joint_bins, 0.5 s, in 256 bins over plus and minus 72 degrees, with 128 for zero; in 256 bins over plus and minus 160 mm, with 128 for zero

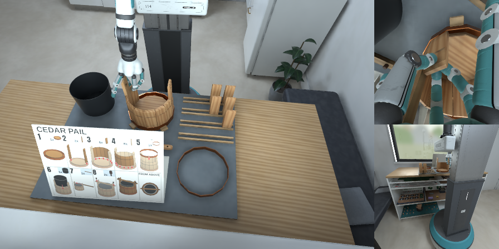R joints 12 33 128 -15 13 -60, 475 -106 967, 11 -8 -99, 47 88 -2, 8, tips 0 -12 147, 97 -32 142, 7 10 146, -7 9 147, -89 -29 145. Torso joints 841. Base. Camera 1164 150 1704, -56 -1 -83, -3 100 2

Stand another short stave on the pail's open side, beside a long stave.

128 128 128 128 128 128 17 128 115 135 127 129 129 132 137 133 124 138 134 128 128 128 128 128 128 128
